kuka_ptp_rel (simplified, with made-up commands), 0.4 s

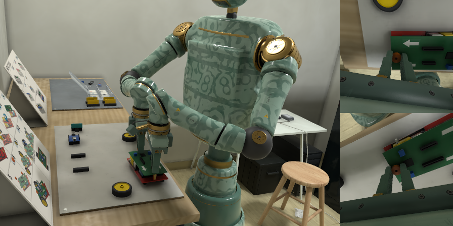R joints 54 12 -70 97 98 -128 144, 393 -13 920, -1 0 -100, 41 91 -1, 18. L joints 45 25 -54 104 97 -135 -97, 422 126 920, 1 0 -100, -42 -91 -1, 18. Torso joints 398. Base. Camera 930 840 1410, -57 -75 -33, -81 58 9

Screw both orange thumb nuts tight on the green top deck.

R: PTP_REL {A1 -1.72, A2 -1.08, A3 3.42, A4 0.75, A5 1.93, A6 -5.84, A7 -48.45}
R: GRIP(27.6)
L: PTP_REL {A1 2.36, A2 1.48, A3 -3.13, A4 0.21, A5 0.45, A6 3.06, A7 50.63}
L: GRIP(27.6)
